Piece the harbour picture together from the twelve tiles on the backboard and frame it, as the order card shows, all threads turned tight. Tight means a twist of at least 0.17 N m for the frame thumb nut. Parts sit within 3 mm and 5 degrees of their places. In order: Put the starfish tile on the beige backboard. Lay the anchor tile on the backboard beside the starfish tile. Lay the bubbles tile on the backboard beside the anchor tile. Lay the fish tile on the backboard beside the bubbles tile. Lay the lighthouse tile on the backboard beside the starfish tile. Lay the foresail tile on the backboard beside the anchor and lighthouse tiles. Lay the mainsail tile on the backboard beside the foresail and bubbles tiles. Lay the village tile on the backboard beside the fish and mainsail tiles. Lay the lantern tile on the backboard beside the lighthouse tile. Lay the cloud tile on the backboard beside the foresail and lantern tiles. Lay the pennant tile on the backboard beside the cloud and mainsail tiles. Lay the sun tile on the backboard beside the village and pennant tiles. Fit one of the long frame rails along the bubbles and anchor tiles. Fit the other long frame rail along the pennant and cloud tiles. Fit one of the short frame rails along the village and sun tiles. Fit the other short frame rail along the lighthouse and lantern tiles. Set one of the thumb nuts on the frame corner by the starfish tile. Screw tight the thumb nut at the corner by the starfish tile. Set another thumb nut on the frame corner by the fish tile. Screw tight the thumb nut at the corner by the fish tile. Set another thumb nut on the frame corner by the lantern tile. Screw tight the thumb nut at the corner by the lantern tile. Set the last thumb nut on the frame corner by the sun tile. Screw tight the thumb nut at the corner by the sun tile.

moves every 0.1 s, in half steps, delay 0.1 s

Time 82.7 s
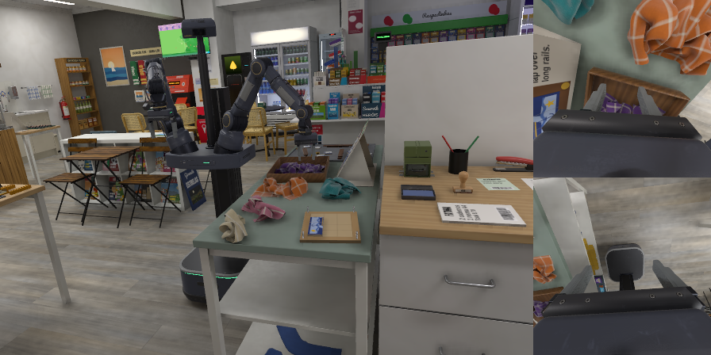C517 R375576681500600500405500531110e354495749 L541619698500600500400500501057e493505723

B430491500
B435491500
B437492500
B443493500
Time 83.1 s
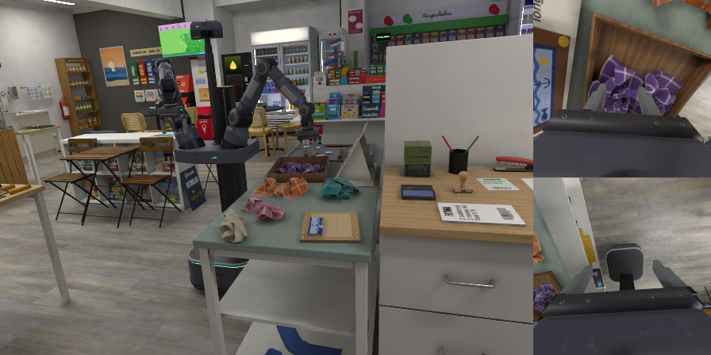C517 R381575713500600500405500531110e361495785 L547619729500600500400500501057e500505758

B446493500
B452494500
B458495500
B463496499
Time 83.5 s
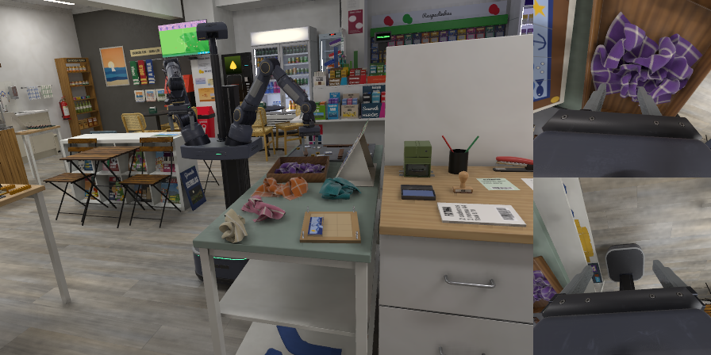C517 R385576733500600500405500531110e365495806 L551619750500600500400500501057e504505779

B470496500
B477497500
B484498500
B492499500
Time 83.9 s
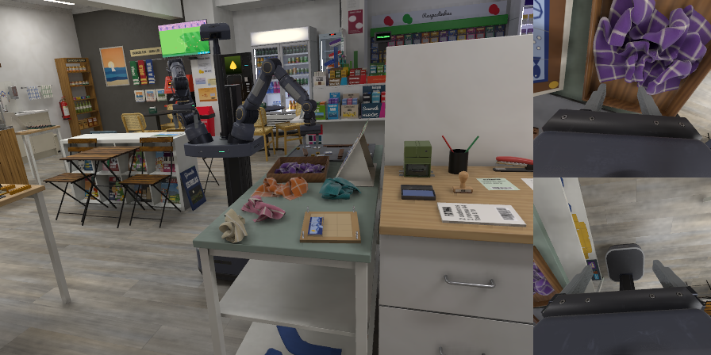C517 R387576744500600500405500531110e367495816 L553619760500600500400500501057e506505789

hold
hold
hold
hold
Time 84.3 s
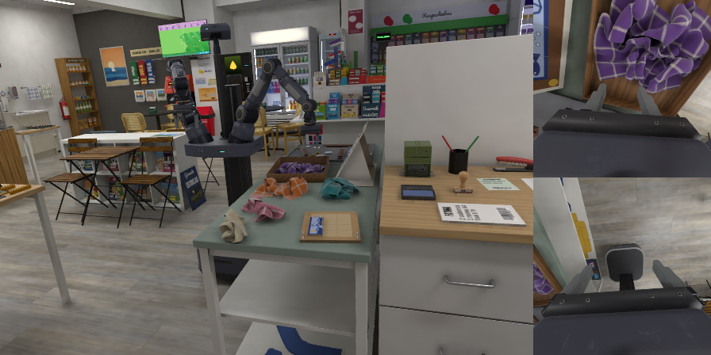C517 R387576744500600500405500531110e367495816 L553619760500600500400500501057e506505790

hold
L497498508
L494498513
L486500532
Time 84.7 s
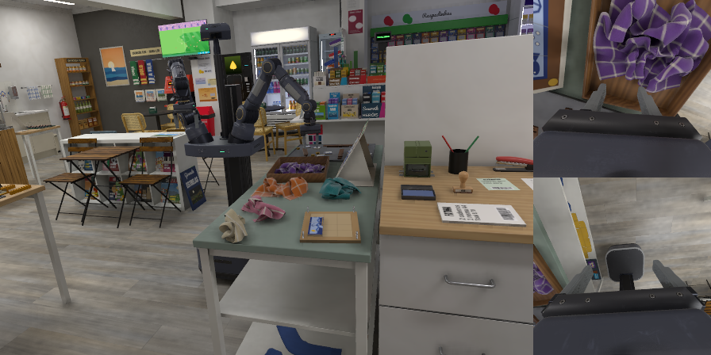C517 R387576744500600500405500531110e367495816 L553619761500600500400500501057e506505790

L479502553
L471504575
L465510592
L459518603
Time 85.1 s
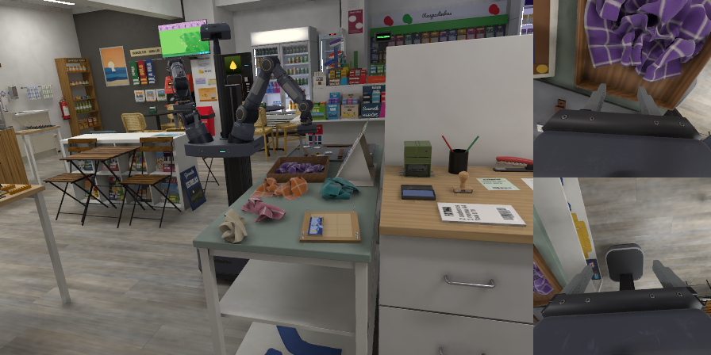C517 R387576744500600500405500531110e367495817 L548620773500600500400500501057e504502795

L459524603
L458530602
L457536603
L459542600
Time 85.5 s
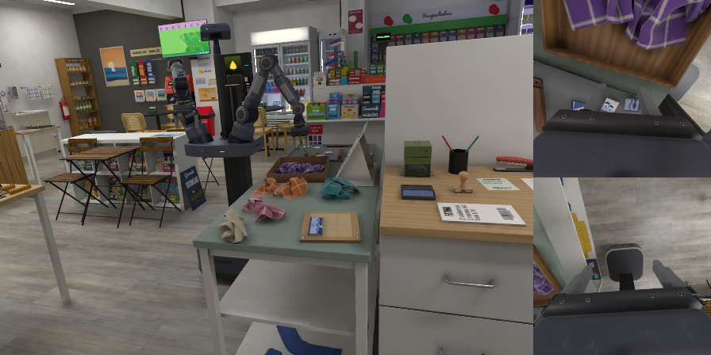C517 R387576744500600500405500531110e367495816 L540626795500600500400500501057e502499801

L462546595
L467544584
L474536567500500500500
L485520540
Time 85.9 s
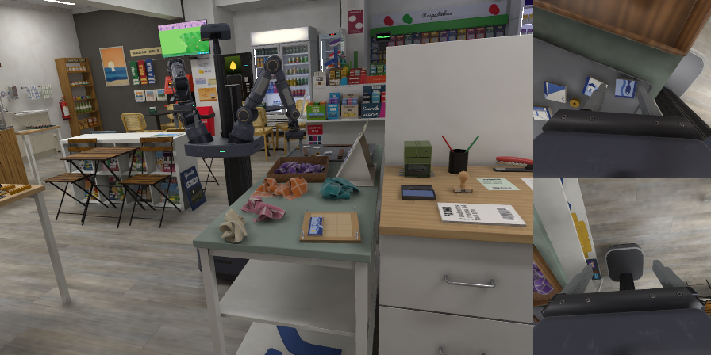C517 R387576744500600500405500531110e367495816 L533636813500600500400500501057e509502804

L491510520
L494504508
hold
hold
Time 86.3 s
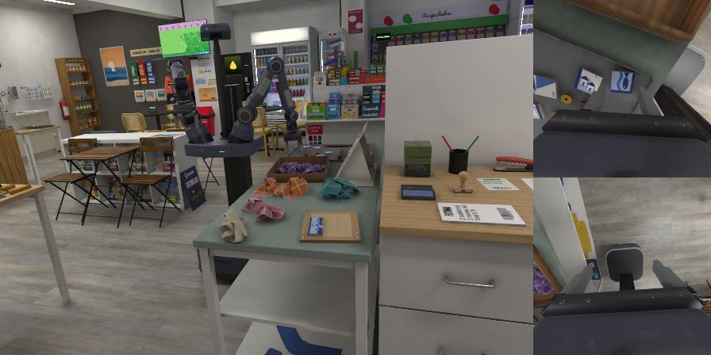C517 R387576744500600500405500531110e367495816 L531638817500600500400500501057e512504807

hold
hold
hold
L500498500
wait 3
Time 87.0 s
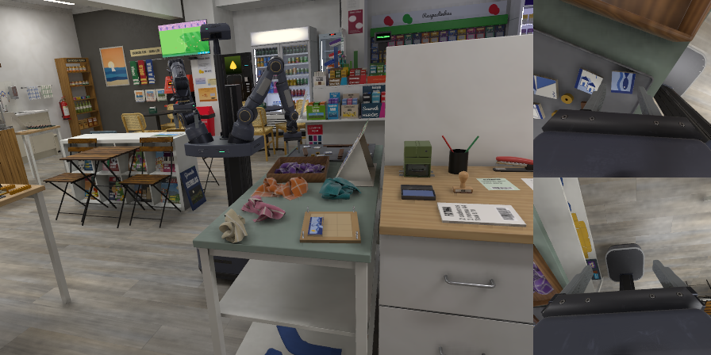C517 R387576744500600500405500531110e367495816 L531638817500600500400500501057e512504807

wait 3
L498502503
L498506503
L497512505500502500500
L497520505
L498528503
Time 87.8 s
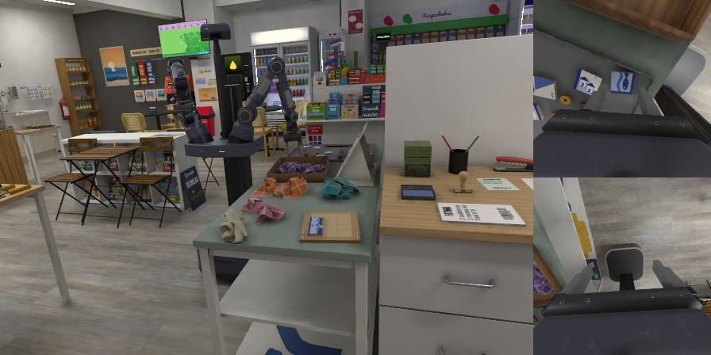C517 R387576744500600500405500531110e367495816 L531640817500600500400500502057e515506808

L499530502
L499530502
L499524502
L499516502
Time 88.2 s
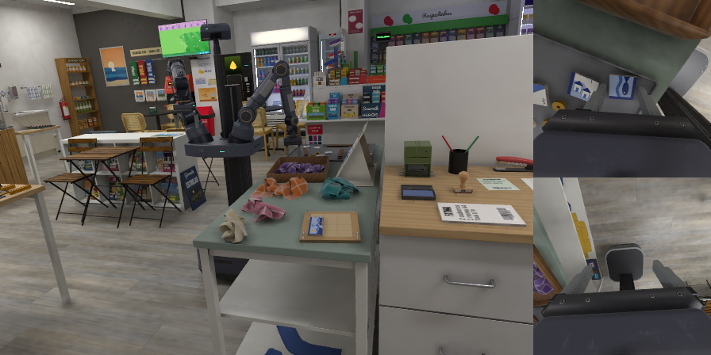C517 R387576744500600500405500531110e367495816 L531646817500600500400500502057e520510810

L499508502
hold
hold
hold
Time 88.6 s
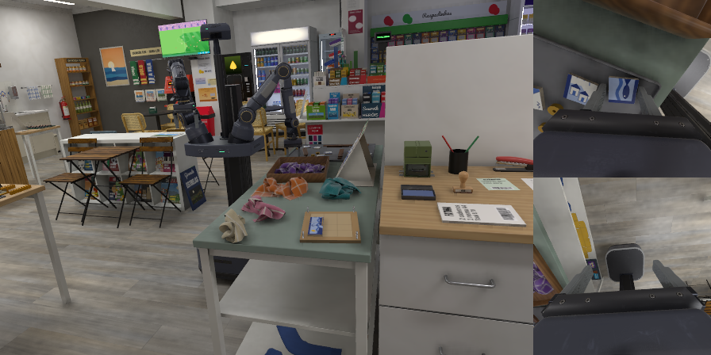C517 R387576744500600500405500531110e367495816 L531648817500600500400500502057e523512812

L499498502500500500486
hold
hold
hold
hold
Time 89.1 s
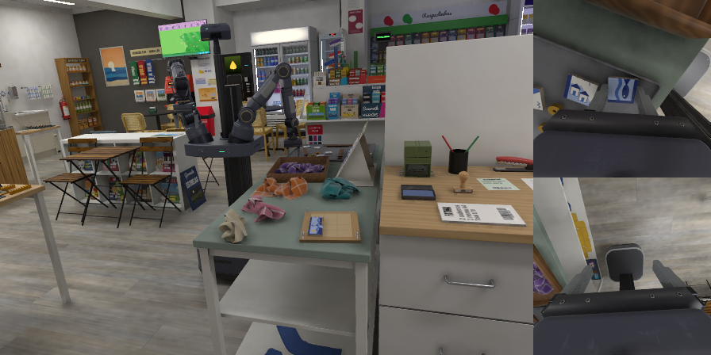C517 R387576744500600500405500531110e367495816 L531648817500600500400500502049e523512811

hold
L499496502
L499492502
L497482501
L496466502
L498456499
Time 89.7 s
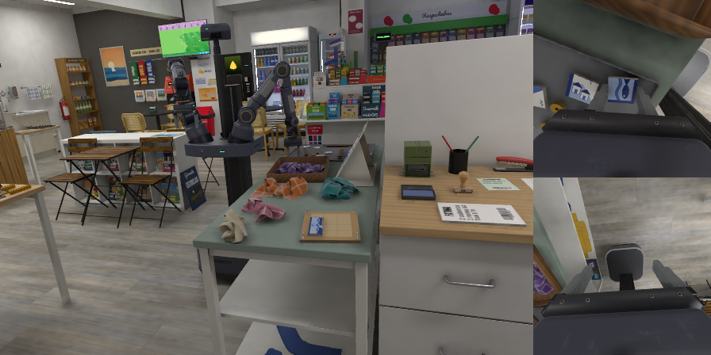C517 R387576744500600500405500531110e367495816 L531646817500600500400500502049e521510810

L502454494
L507456478500502500500
L515460457500504500500
L524460432500506500500
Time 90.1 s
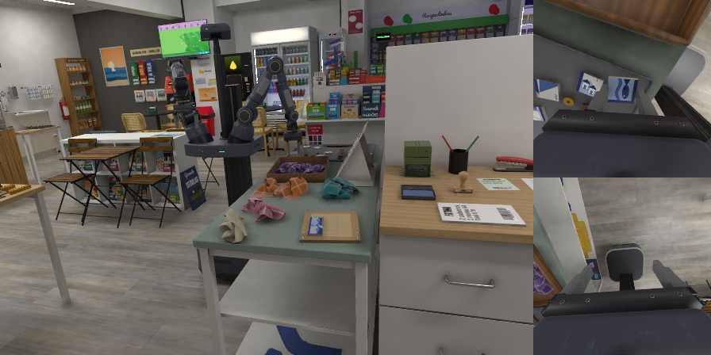C517 R387576744500600500405500531110e367495816 L532635812500600500400500503049e509502804

L530458412500506500500
L534458400500506500500
L536458394498508499500
L537462392498508499500
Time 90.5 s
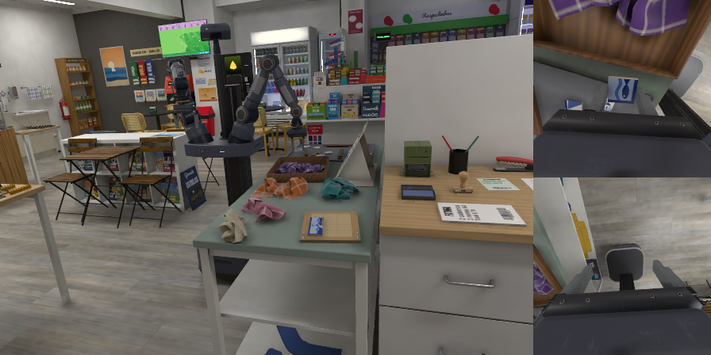C517 R387576744500600500405500531110e367495816 L539628795500600501400500508049e504500801

L534468395500506500500
L537472392500506500500
L533476397498506499500
L530480409497506501500
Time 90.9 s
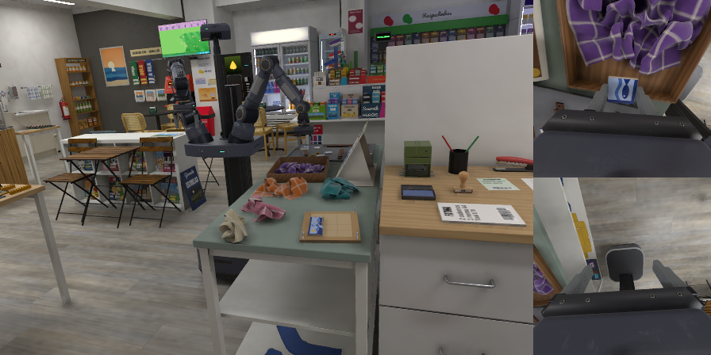C517 R387576744500600500405500531110e367495816 L547621769500600501401500513049e503502793

L527486421497506501500
L518492445498504499500
L509494472
L502496489500502500500
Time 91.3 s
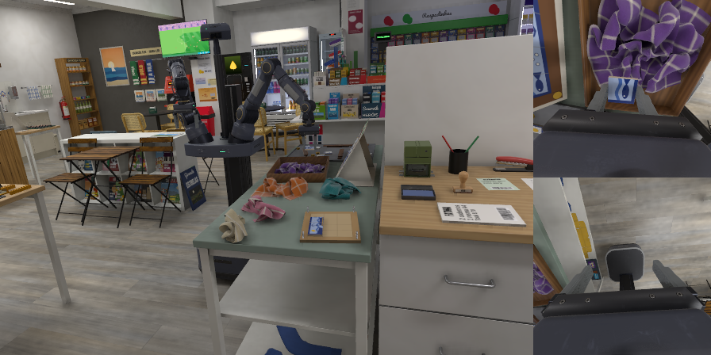C517 R387576744500600500405500531110e367495817 L551619757500600500401500516049e505505789

hold
L499498502
hold
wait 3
B504500500
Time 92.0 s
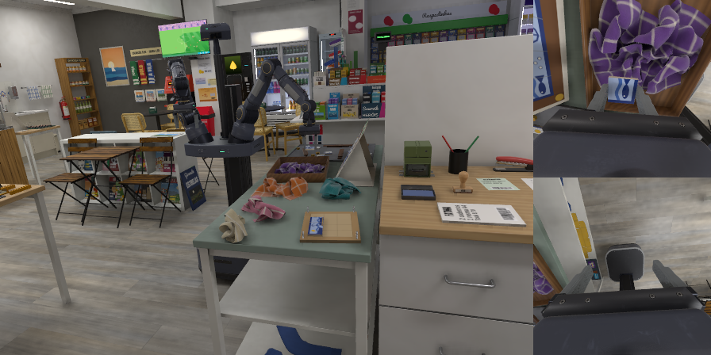C517 R387576744500600500405500531110e367495817 L552619756500600500401500517049e505506788

B511501500
B519503500
B527504500
B534505500
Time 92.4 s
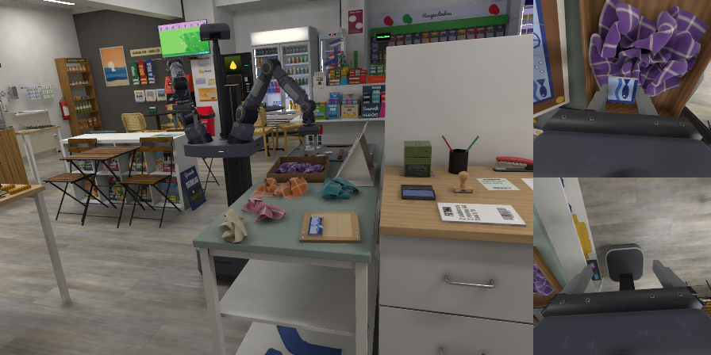C517 R386576739500600500405500531110e366495809 L551619751500600500401500517049e504506781

B541505500
B548506500
B554507501
B558508501
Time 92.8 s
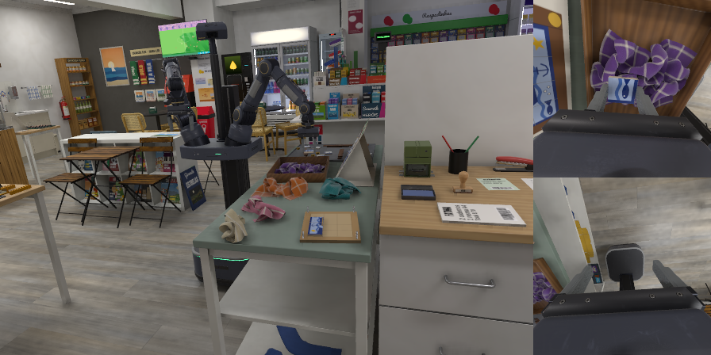C517 R383576724500600500405500531110e363495796 L548619735500600500401500517049e501506767

L501498503 B564508500
B566509500
B569509500
B571509500
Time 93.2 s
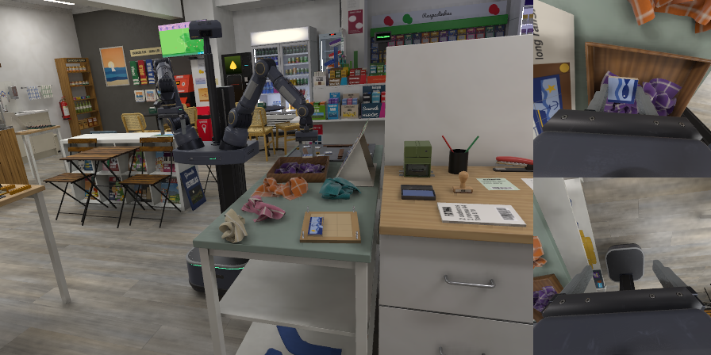C517 R378576697500600500405500531110e358495770 L543619709500600500401500517049e497506741

B574509500
B574510501
B573510501
B569509500
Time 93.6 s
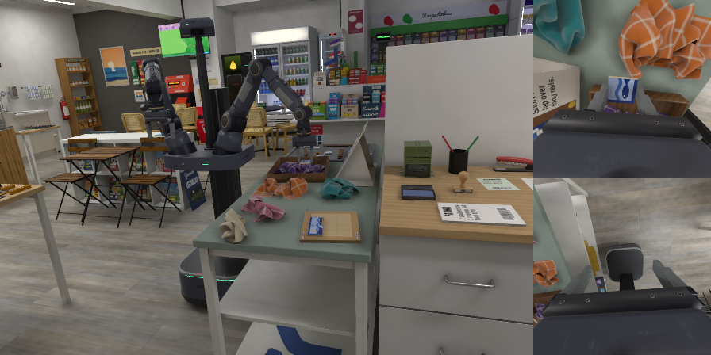C517 R373576667500600500405500531110e353495739 L537619679500600500401500517049e491506711

B567509500
B565509500
B560508500
B556507500
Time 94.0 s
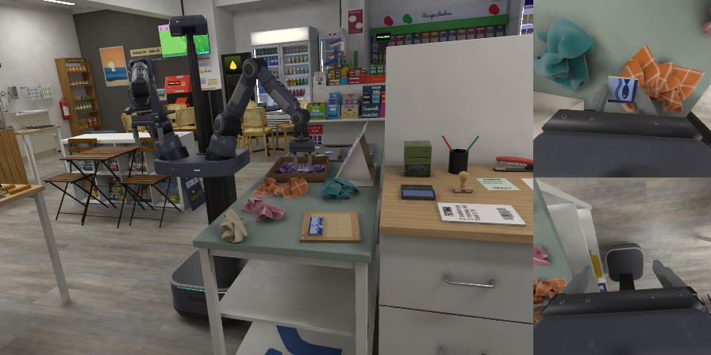C517 R367576634500600500405500531110e346495704 L532619647500600500401500517049e485506676

B551506500
B545506500
B538505500
B530504500
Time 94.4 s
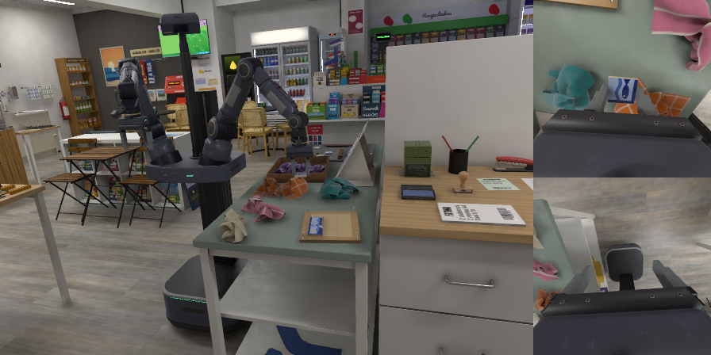C517 R363576614500600500405500531110e343495685 L528619626500600500401500517049e481506657

B523503501
B515502500
B508501500
hold
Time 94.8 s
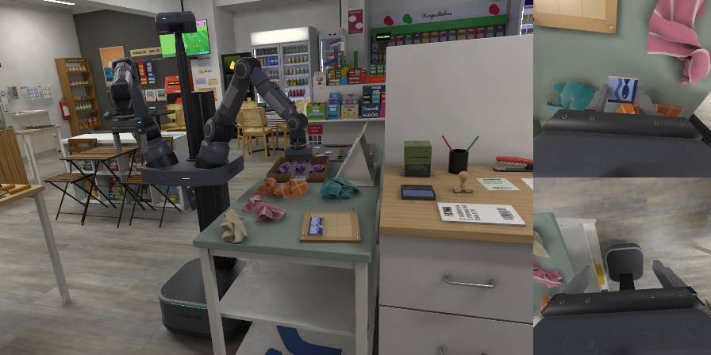C517 R362576606500600500405500531110e341495679 L526619618500600500401500517049e480506650

hold
hold
hold
hold
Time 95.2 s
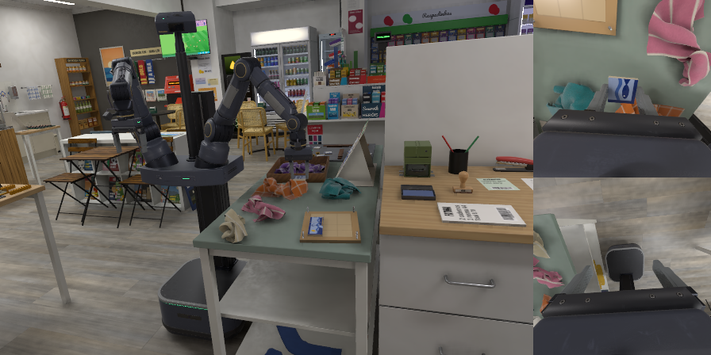C517 R362576605500600500405500531110e341495678 L526619618500600500401500517049e480506650

hold
hold
L501498498
L502500489
L508504470
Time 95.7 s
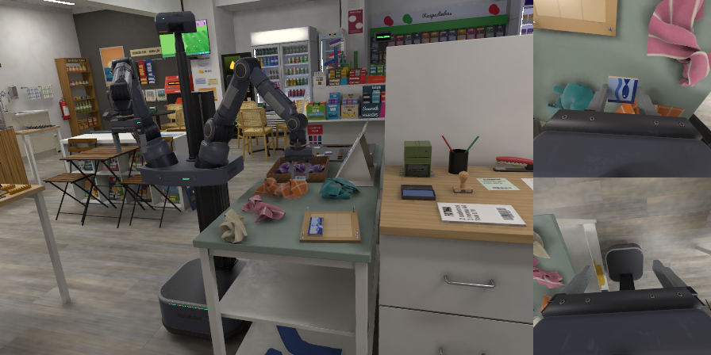C517 R362576605500600500405500531110e341495678 L527619617500600500401500517049e480506649

L517510449
L526522426
L532534410
L533546401
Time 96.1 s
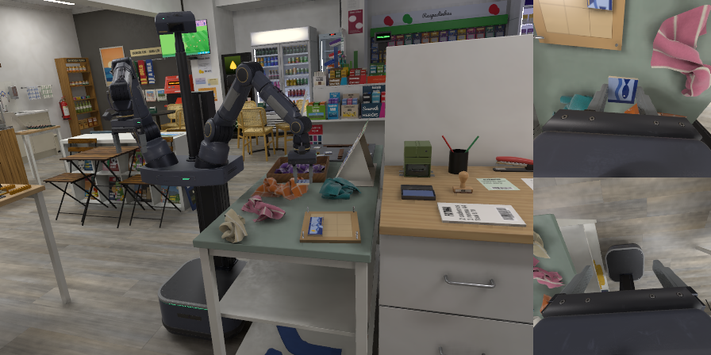C517 R362576605500600500405500531110e341495678 L530622607500600501401500517049e483512642

L532554406
L528554420
L523546438
L512530460
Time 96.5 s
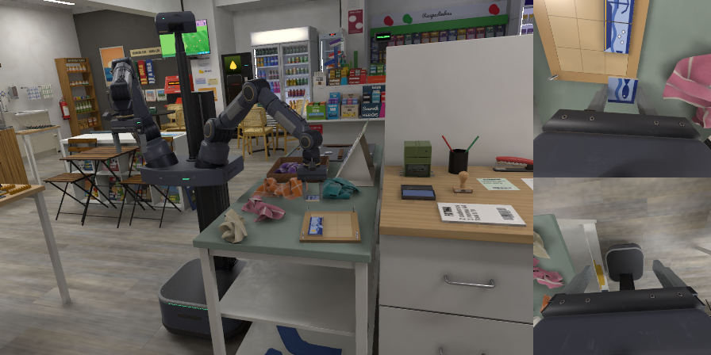C517 R362576605500600500405500531110e341495678 L537634585500600501401499517049e489533627

L506514480
hold
hold
hold
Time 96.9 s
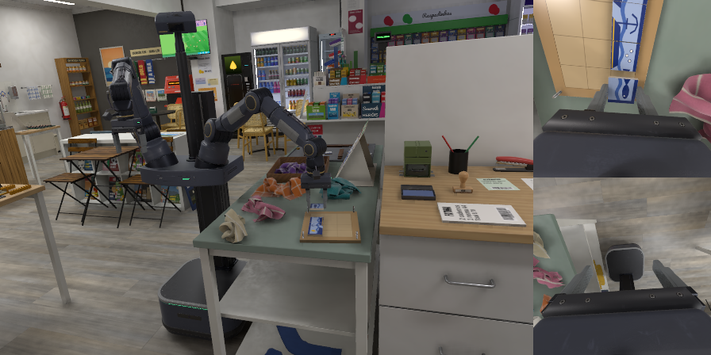C517 R362576605500600500405500531110e341495678 L539638581500600500401500517049e490536625

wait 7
L498500503
L498502503
L499510502
L499518502
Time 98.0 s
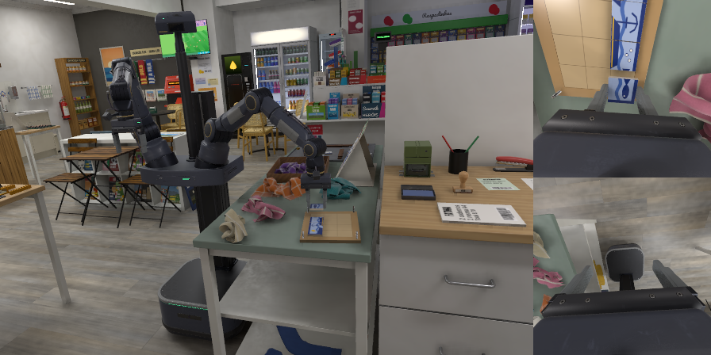C517 R362576605500600500405500531110e341495678 L539638581500600500401500517049e490536625

L499524502
L499526502
L499520502
L500514500
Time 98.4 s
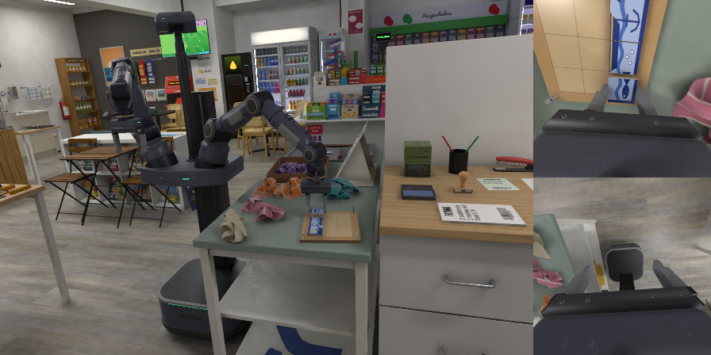C517 R362576605500600500405500531110e341495678 L539644581500600500401500517049e491540624

L499506497
hold
hold
L499498502
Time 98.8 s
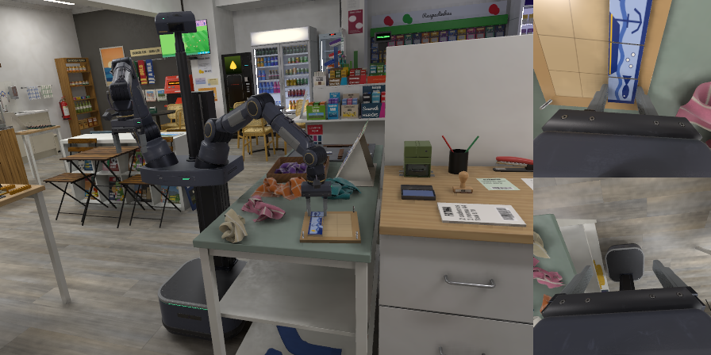C517 R362576605500600500405500531110e341495678 L539646580500600500401500517049e491541623

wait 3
L498498503498500499510
L498498503498500499508
hold
L499498502
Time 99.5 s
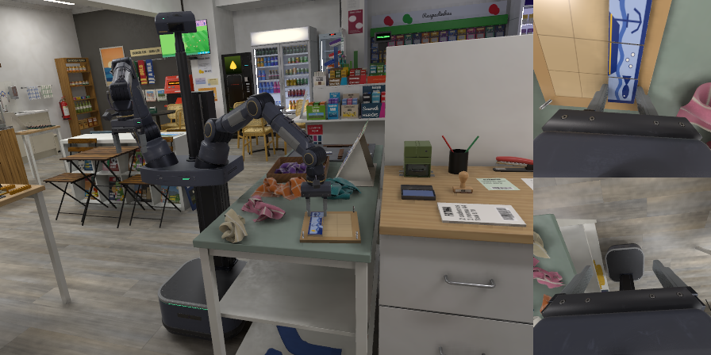C517 R362576605500600500405500531110e341495678 L539646580500600500401500517056e491541624

L499496502
L499492502
L499484502
L499474504
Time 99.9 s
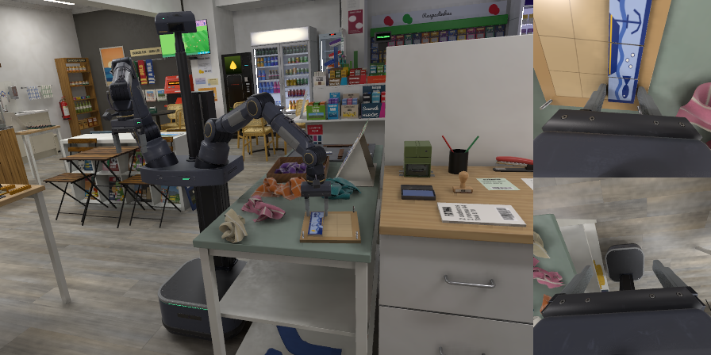C517 R362576605500600500405500531110e341495678 L539645580500600500401500517057e491541624

L498464506
L496460509500498500500
L492458523500496500500
L485456543500494500500
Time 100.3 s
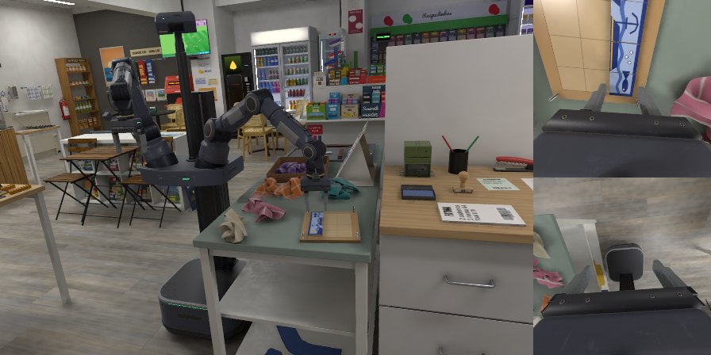C517 R362576605500600500405500531110e341495678 L538638582500600500401500516057e489534626

L478452565500492500500
L470444584500490500500
L467442599500490500500
L468448601502488501500
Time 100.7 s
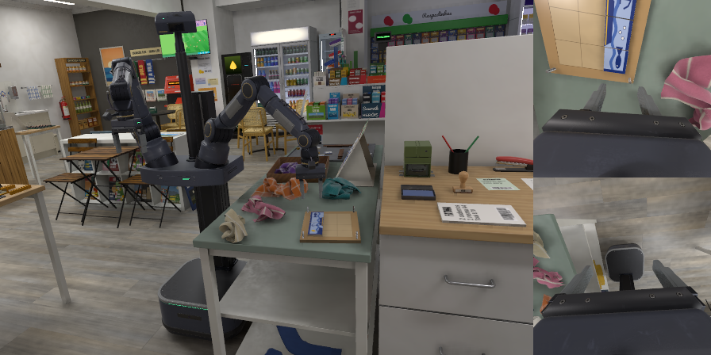C517 R362576605500600500405500531110e341495678 L534629593501600500401501511057e486522633

L471458589502490501500
L474468574500492500500
L480480554500494500500
L488488533502496501500
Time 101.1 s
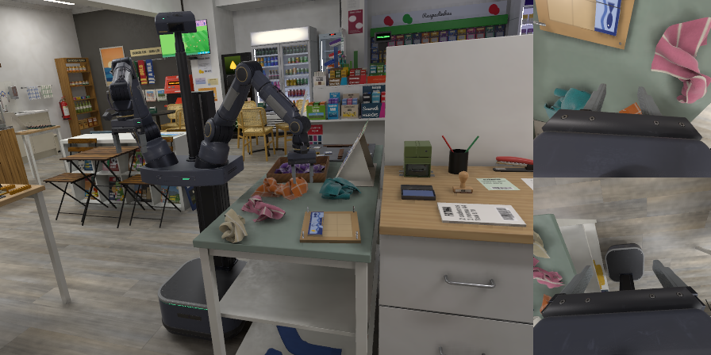C517 R362576605500600500405500531110e341495678 L528620613501600499400501503057e480507647

L495494514
hold
L499498504
hold
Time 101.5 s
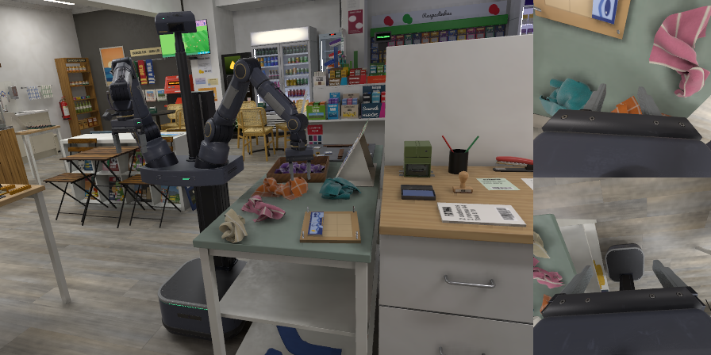C517 R362576605500600500405500531110e341495678 L527619616500600500400500502057e480506648

hold
L499498502 B499500500
B495500500
B490499500
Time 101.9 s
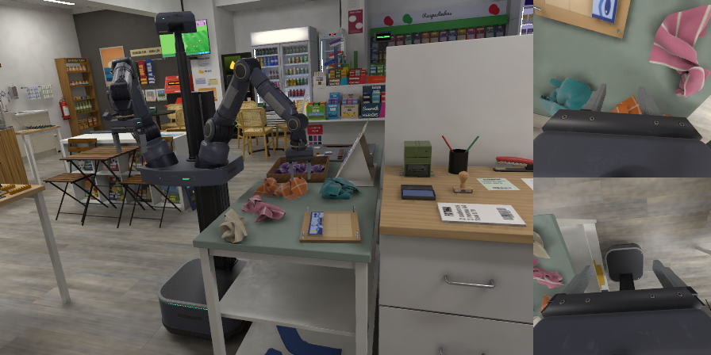C517 R362576605500600500405500531110e342495678 L527619616500600500400500502057e480506649

B485498500
B479498500
B474498500
B468498500
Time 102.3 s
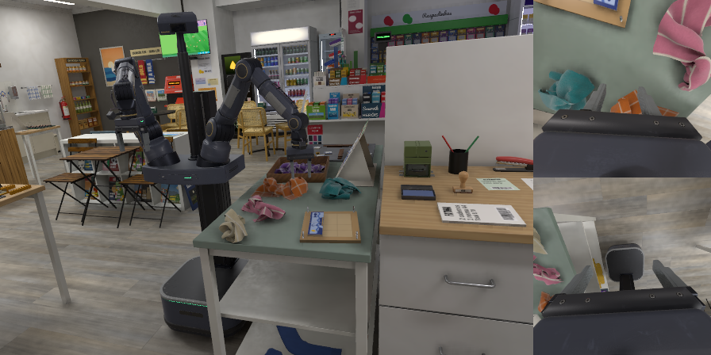C517 R364576614500600500405500531110e343495687 L529619625500600500400500502057e482506657

B464497500
B459497500
B454496500
B450496500
